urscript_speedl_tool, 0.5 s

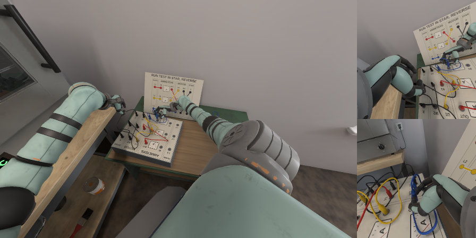R -113 585 516, -53 53 -66, -77 2 64, 3, tips 15 27 90, 16 47 92, 6 38 52. L -230 410 400, 30 95 7, 24 0 -97, 11, tips 14 -22 90, 14 -57 92, 6 -36 62. Base. Head -46 46. Camera 698, 4 75 66, 100 -5 0

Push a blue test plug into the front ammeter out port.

speedl(in_tool([-0.017, 0.000, 0.013, 0.00, 0.00, 0.00]), a=5) # right
rq_move(255) # right
set_thumb([0.000, 0.000, 0.000]) # right
set_index([0.000, 0.000, 0.000]) # right
set_middle([0.000, 0.000, 0.000]) # right
speedl(in_tool([0.000, 0.000, 0.000, 0.00, 0.00, 0.00]), a=5) # left
rq_move(219) # left
set_thumb([0.000, 0.000, 0.000]) # left
set_index([0.000, 0.000, 0.000]) # left
set_middle([0.000, 0.000, 0.000]) # left
set_base([0.000, 0.000, 0.000])
set_head([0.00, 0.00])
